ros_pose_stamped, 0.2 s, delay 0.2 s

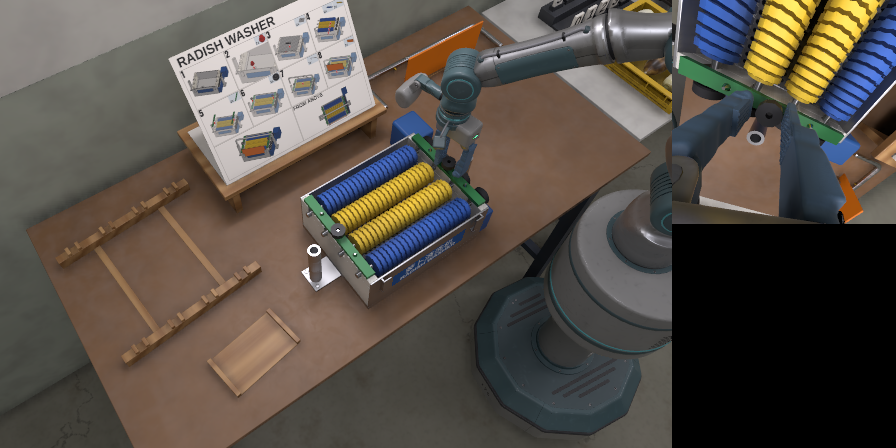R 361 366 152, -1 0 -100, 94 33 -1, 39. Base. Camera -240 927 1172, 46 -23 -86, -44 -90 0
pose: {position: {x: 0.3610, y: 0.3661, z: 0.1523}, orientation: {x: -0.577, y: -0.817, z: 0.001, w: 0.004}}
gripper: {position: 0.0389}
base: {forward: 0.0000, left: 0.0000, turn_left: 0.000}

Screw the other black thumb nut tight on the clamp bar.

pose: {position: {x: 0.3494, y: 0.3763, z: 0.1521}, orientation: {x: -0.137, y: -0.991, z: 0.001, w: 0.005}}
base: {forward: 0.0001, left: 0.0000, turn_left: -0.001}
